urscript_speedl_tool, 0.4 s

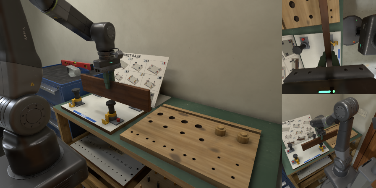R -147 248 729, 1 100 0, -64 1 -77, 16. Base. Camera 443, -1 37 93, 100 4 0

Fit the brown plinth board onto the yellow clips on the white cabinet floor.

speedl(in_tool([-0.260, 0.071, 0.000, 0.00, 0.00, 0.00]), a=5)
rq_move(255)
set_base([0.000, 0.000, 0.000])
